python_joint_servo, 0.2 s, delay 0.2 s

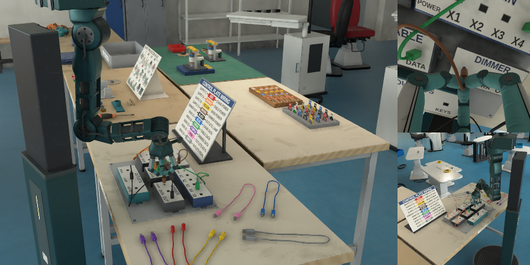R joints 47 -13 114 43 -108 82, 284 -99 910, 7 0 -100, -47 -88 -4, 1, tips 0 -9 137, 9 5 137, -5 3 135. Torso joints 828. Base. Camera -604 -1476 1744, 57 73 -37, 79 -61 0
arm.servo_j([0.814, -0.219, 1.982, 0.755, -1.882, 1.424])
arm.gripper.move(0.001)
arm.move_thumb(0.000, -0.009, 0.137)
arm.move_index(0.009, 0.005, 0.137)
arm.move_middle(-0.005, 0.003, 0.135)
torso.move(0.828)
base.move(0.000, 0.000, 0.000)

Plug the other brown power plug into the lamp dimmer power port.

arm.servo_j([0.814, -0.216, 1.954, 0.750, -1.864, 1.406])
arm.gripper.move(0.000)
arm.move_thumb(0.000, 0.001, 0.130)
arm.move_index(-0.003, -0.002, 0.127)
arm.move_middle(0.004, -0.002, 0.128)
